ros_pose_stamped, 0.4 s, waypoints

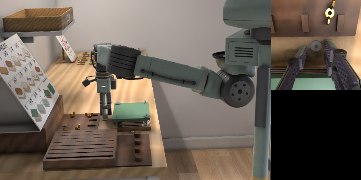R 760 -87 26, 1 0 -100, 45 -89 0, 34. Base. Camera -134 1379 587, 44 -86 -27, -89 -45 -3
pose: {position: {x: 0.7601, y: -0.0871, z: 0.0259}, orientation: {x: 0.973, y: 0.230, z: 0.007, w: 0.001}}
gripper: {position: 0.0340}
base: {forward: 0.0000, left: 0.0000, turn_left: 0.000}

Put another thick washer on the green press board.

pose: {position: {x: 0.7610, y: -0.0869, z: 0.0429}, orientation: {x: 0.973, y: 0.230, z: 0.006, w: 0.001}}
base: {forward: 0.0004, left: -0.0006, turn_left: 0.000}
